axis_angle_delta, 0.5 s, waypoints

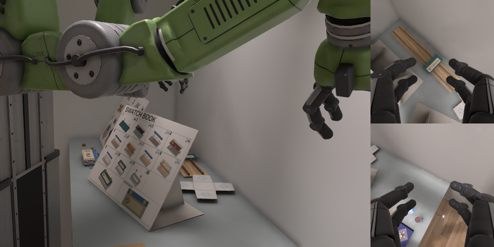R 555 -200 399, 32 52 -79, 84 -54 -1, 63, tips 18 -40 147, 18 40 147, -18 40 147, -18 -40 147. L 146 679 328, 21 53 -82, 93 -37 0, 57, tips 18 36 146, 18 -36 147, -18 -36 147, -18 36 147. Base. Camera 382 -692 496, -13 97 -22, 99 15 6

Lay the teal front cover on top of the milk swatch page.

right position: -0.2 0.0 0.1; rotation: -0.31 -0.95 -0.03 0.1; gripper: 6.4; thumb: 0.0 0.0 0.0; index: 0.0 0.1 0.0; middle: 0.0 0.0 0.0; ring: 0.0 0.1 0.0
left position: 1.5 2.6 -6.4; rotation: -0.34 0.18 -0.92 12.0; gripper: 5.7; thumb: 0.0 0.0 0.0; index: 0.0 0.0 0.0; middle: 0.0 0.0 0.0; ring: 0.0 0.0 0.0
